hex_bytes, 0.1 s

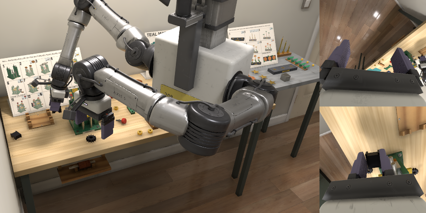R -424 863 1296, -27 96 -8, -32 -1 95, 31. L -149 580 783, 0 100 0, -81 0 59, 94. Base. Camera 1043, 4 54 84, 100 -7 0

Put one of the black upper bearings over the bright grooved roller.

7CD87C74076D801A04C85800800800800800800000800800800
